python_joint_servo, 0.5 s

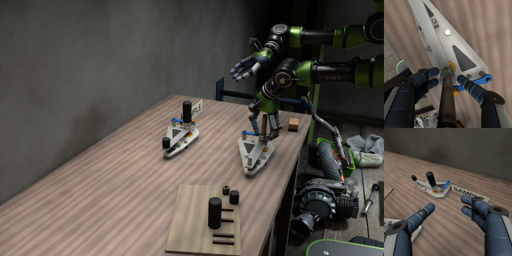R joints 8 -3 90 64 -78 27, 577 -134 212, 75 33 -57, 40 -91 0, 49, tips 0 -34 145, 12 33 146, -12 33 146. L joints -21 -5 85 15 -42 156, 451 62 75, 0 0 -100, 80 -60 0, 34, tips 0 26 145, 12 -25 147, -12 -25 147. Torso joints 829. Base. Camera 396 1188 596, 24 -88 -41, -97 -26 0
right.servo_j([0.145, -0.046, 1.567, 1.117, -1.357, 0.470])
right.gripper.move(0.049)
right.move_thumb(0.000, -0.034, 0.145)
right.move_index(0.012, 0.033, 0.146)
right.move_middle(-0.012, 0.033, 0.146)
left.servo_j([-0.358, -0.091, 1.491, 0.263, -0.739, 2.727])
left.gripper.move(0.034)
left.move_thumb(0.000, 0.026, 0.145)
left.move_index(0.012, -0.025, 0.147)
left.move_middle(-0.012, -0.025, 0.147)
torso.move(0.829)
base.move(0.000, 0.000, 0.000)

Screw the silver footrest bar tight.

right.servo_j([0.145, -0.046, 1.567, 1.116, -1.358, 0.470])
right.gripper.move(0.050)
right.move_index(0.012, 0.033, 0.147)
left.servo_j([-0.374, -0.097, 1.496, 0.184, -0.711, 2.854])
left.move_middle(-0.012, -0.026, 0.146)
